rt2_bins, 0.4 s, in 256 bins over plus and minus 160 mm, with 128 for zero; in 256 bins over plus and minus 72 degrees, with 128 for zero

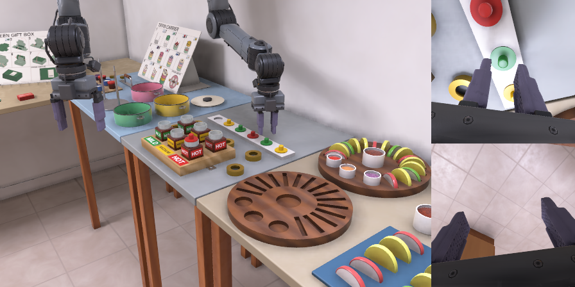R 546 -275 195, 5 0 -100, 49 87 3, 94. L 472 279 60, 0 0 -100, 23 97 0, 31. Base. Camera 1561 -265 573, -86 29 -42, 33 94 -3

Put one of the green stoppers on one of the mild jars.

0 128 128 128 128 128 128 0 127 129 126 128 128 128 170 128 128 128
